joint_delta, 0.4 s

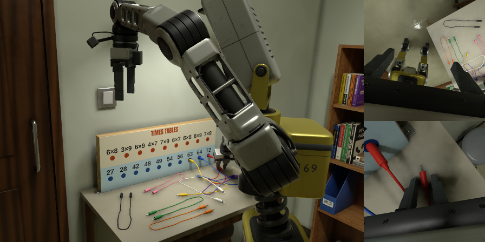R joints -18 34 73 64 26 -64 1, 84 -779 20, 12 -45 -88, -96 -27 0, 26. L joints 144 -4 -116 59 -30 98 -125, 401 -43 523, 0 0 -100, 0 -100 0, 110. Torso joints 463. Base. Camera 176 805 668, 8 -97 -25, -100 -9 3

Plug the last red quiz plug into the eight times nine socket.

R505502495485499514497474 L500499500499500501500500 B500500500
